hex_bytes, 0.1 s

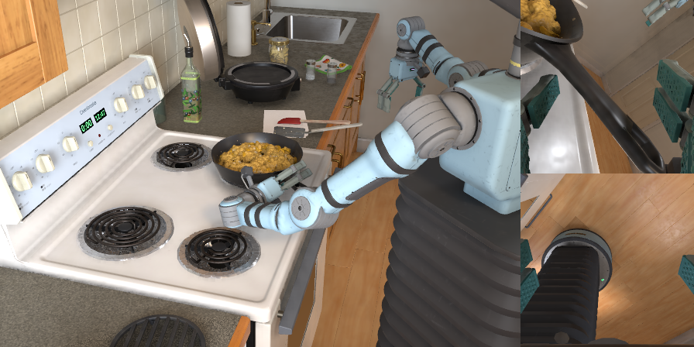R 418 659 1594, 0 100 0, 87 0 49, 120. L 90 751 1322, 65 3 76, 50 -76 -41, 85. Camera 1736, 0 49 87, 100 0 0

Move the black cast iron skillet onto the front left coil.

8008008008008008000008008008008008008004AA
